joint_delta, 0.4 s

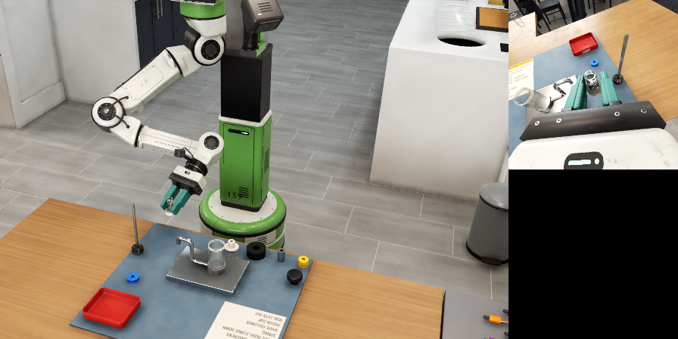R joints 45 66 -138 132 -14 -107 -63, 751 66 157, 84 -22 -50, -26 -97 0, 28. Torso joints 560. Base. Camera 1951 705 1078, -82 -27 -51, -32 95 2

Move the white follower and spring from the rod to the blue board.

R489341465388375537440473 B500500500
